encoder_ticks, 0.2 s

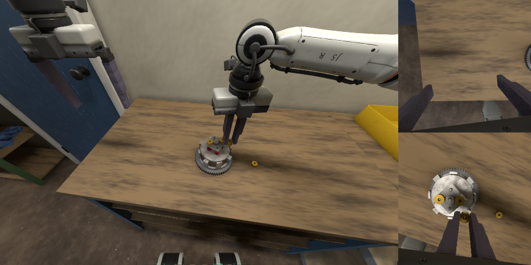R joints 104 30 -91 103 -77 93 -113, 427 -97 140, 0 1 -100, 9 -100 -1, 18. L joints 139 42 -125 90 -56 93 -143, 463 269 252, 0 0 -100, 0 -100 0, 128. Torso joints 305. Base. Head 0 46. Camera 151 0 456, 70 0 -72, 0 -100 0
3231,2390,1015,3215,1176,3108,767,18,3635,2530,627,3071,1414,3103,425,128,305,0,0,2048,2048,2569

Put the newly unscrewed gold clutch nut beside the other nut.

3245,2421,998,3233,1182,3105,1064,0,3635,2530,627,3071,1413,3103,425,128,305,0,0,2048,2048,2567
